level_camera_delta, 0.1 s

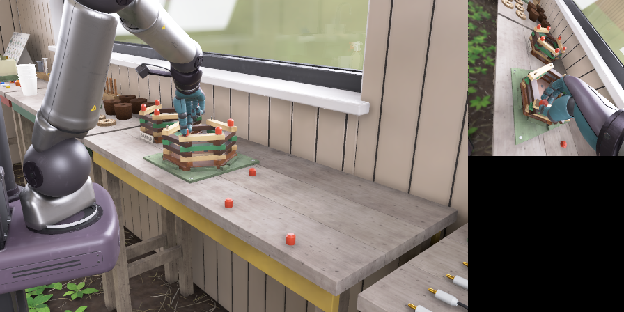R -133 301 1110, -1 100 3, -6 -3 100, 10, tips 15 38 124, 22 64 125, 3 61 125, -10 40 66, -22 39 60. Base. Camera 422, 0 32 95, 100 1 0

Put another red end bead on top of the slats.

R500499500500500500502t500498500i500502500m500502500r500501500l500500500 B500500500
